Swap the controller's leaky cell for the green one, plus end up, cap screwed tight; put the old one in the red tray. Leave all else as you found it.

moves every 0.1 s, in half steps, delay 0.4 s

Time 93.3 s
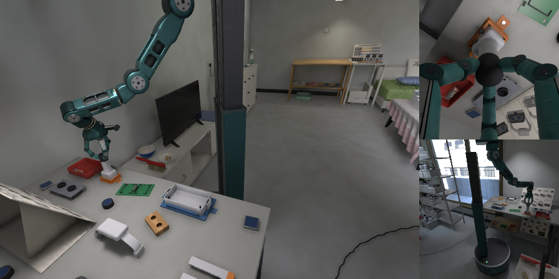C528 R370617446499600498468497405028t500478651i519511651m481511651e421538459

R499500501499608499500
R499500501499608501500
R500500500499608501500
R501500501499608501500
R500502500499608499500
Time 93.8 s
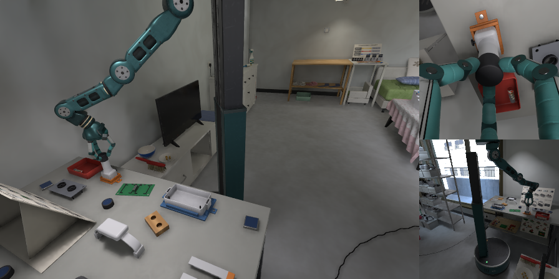C528 R370617446497600500403497475028t500478651i519511651m481511651e410530462

R500502500499608499500
R500500500500608500500
R501502501500610503500
R501502501500608503500
R503502500500604500500
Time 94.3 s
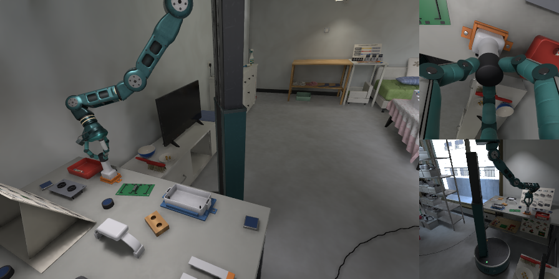C528 R370617446498600502426497567028t500478651i519511651m480511651e419541472

R500502500500590500500
R500502500499568501500t500528484i466479474m534479474
R501502501499540501500
R503502500500518500500
hold
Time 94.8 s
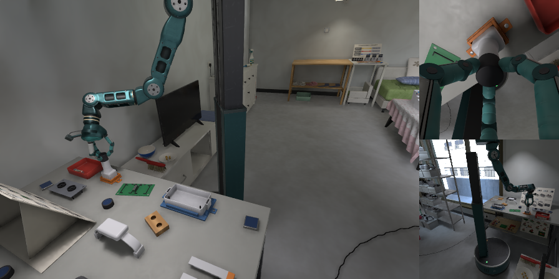C528 R370617446501600503515497599028t500479651i520511651m480511651e435552477

hold
Rt500521489i472483482m528484482
Rt500507498i489493496m510494496
Rt500499500i499500500m499500500
R500500503t500498500i499500500
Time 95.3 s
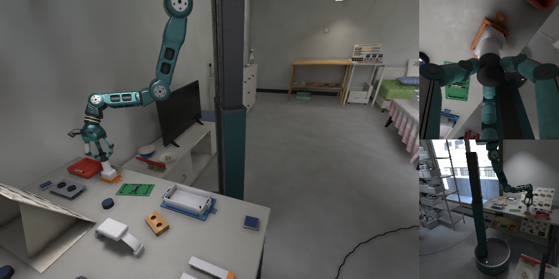C528 R370617446501600502543498590028t500480651i521512651m480511651e440554477

R500488503t500498500i500500499m499501500
R501468501t500498500i501500500m499501500
R507440504498500509500t500493500i504502500m496502500
R520424507494500516500t500486500i510506500m490506500
R548428519490500523500t500483501i514508500m486508500
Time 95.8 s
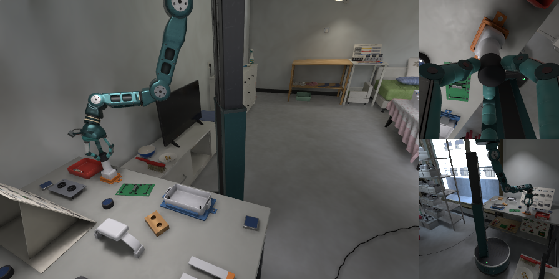C528 R370617446501600502545498589032t500478651i523513652m478513652e441554477

R574442529489500525500t500482501i516509500m484509500
R588462534489500525500t500484500i515508500m485509500
R585478534490500523500t500489500
R565490526492500517500i505503500
R542494516496500510500
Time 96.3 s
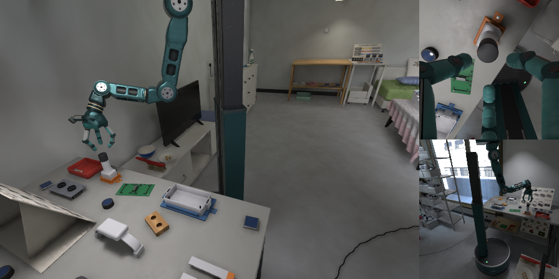C528 R374602447491600498545506589056t500463652i532518652m469518652e451557480

R520498507499500504500
hold
hold
hold
hold
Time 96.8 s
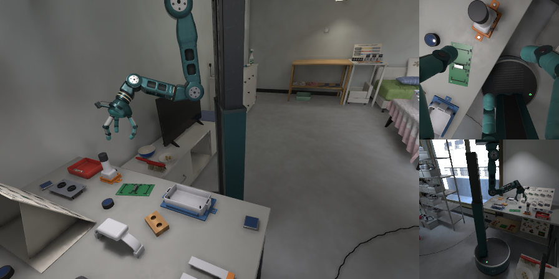C528 R392596455473596490543522588089t500447652i546527652m454526652e479559486

hold
hold
hold
hold
hold
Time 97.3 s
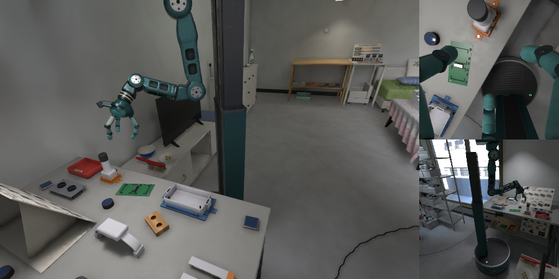C528 R393596455472596489543522588089t500447652i546527652m454526652e480559487

hold
hold
hold
hold
hold
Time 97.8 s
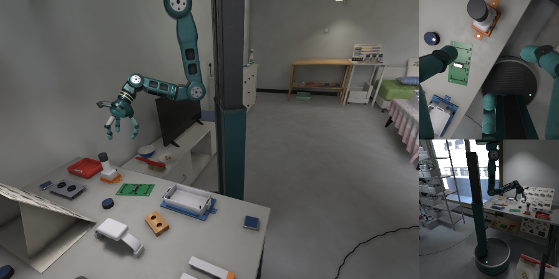C528 R393596455473596490543522588089t500447652i546527652m454526652e480559487

hold
hold
hold
hold
hold
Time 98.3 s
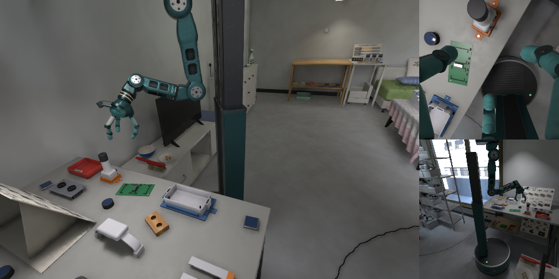C528 R393596455473596490543522588089t500447652i546527652m454526652e480559487

done
